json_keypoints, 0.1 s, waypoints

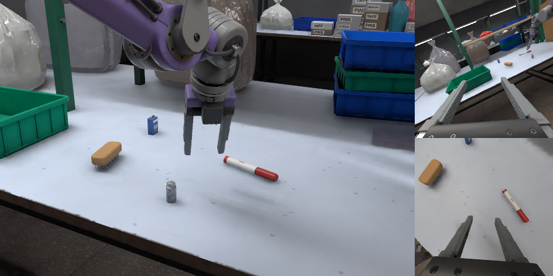R 343 -708 90, 41 -6 -91, -16 -99 -1, 52. L 395 24 218, 56 -83 -9, -81 -51 -29, 80. Camera -337 -491 389, 89 -29 -36, -31 -95 1
{"right": {"points": [293.6, -700.7, 199.4, 348.7, -672.2, 90.6, 337.5, -743.2, 90.0]}, "left": {"points": [328.0, 123.2, 228.5, 354.4, -1.6, 203.5, 435.3, 49.9, 232.1]}}

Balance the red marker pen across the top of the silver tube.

{"right": {"points": [322.9, -798.7, 198.0, 377.9, -766.3, 90.2, 373.4, -838.1, 90.4]}, "left": {"points": [328.1, 123.0, 228.6, 354.5, -1.8, 203.6, 435.3, 49.6, 232.2]}}
